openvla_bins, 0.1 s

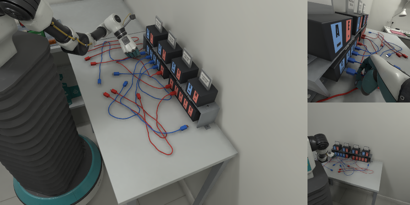R -83 -261 1312, 40 52 75, 38 65 -65, 0, tips 17 37 106, 19 51 109, 7 45 63, -10 43 56, -22 42 51. Base. Camera 825, 6 -66 -75

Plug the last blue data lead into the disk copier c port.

128 128 128 128 128 128 0 128 128 128 128 128 128 128 128 128 128 128 128 128 128 128 128 128 128
